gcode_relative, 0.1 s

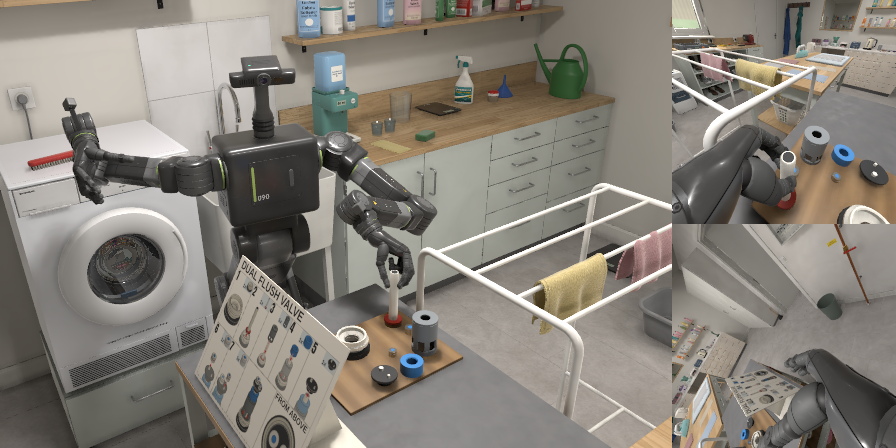R 250 -448 415, 72 66 -22, 56 -74 -37, 96, tips 15 -12 123, 21 106 124, 4 106 125, -13 107 122, -28 104 102. L 554 130 126, 54 -31 -79, -50 -87 0, 15, tips 15 -32 124, 23 -61 125, 7 -62 125, -10 -40 61, -21 -40 55. Base. Camera 1668 -505 902, -83 36 -43, 41 91 -3

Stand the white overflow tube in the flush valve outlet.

T2 G91 G1 X0.0 Y0.0 Z0.0 A0.0 B0.0 C0.0 S0.0
T2 M100 (ring) 0.0 0.0 -1.1
T2 M100 (little) -0.5 0.2 -1.4
